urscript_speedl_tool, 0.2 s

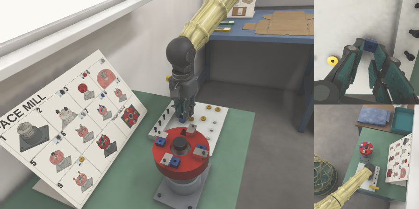R 35 480 561, 0 100 0, -74 0 67, 19. Base. Camera 522, -8 61 79, 99 14 0

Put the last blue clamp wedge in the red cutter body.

speedl(in_tool([0.029, -0.015, -0.129, 0.01, 0.00, -0.31]), a=5)
rq_move(254)
set_base([0.000, 0.000, 0.00])
